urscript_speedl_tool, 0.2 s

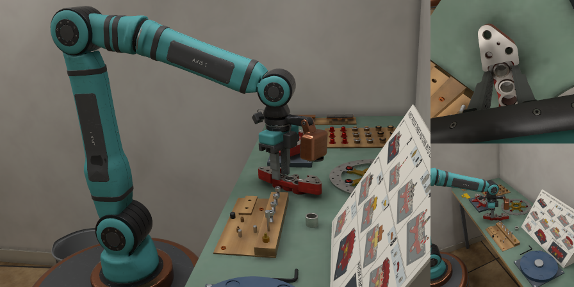R 130 465 1085, 0 100 0, 69 0 72, 30. Camera 505, -3 32 95, 100 9 0

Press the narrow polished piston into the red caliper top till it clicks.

speedl(in_tool([0.001, 0.003, -0.016, 0.00, 0.00, 0.00]), a=5)
rq_move(185)
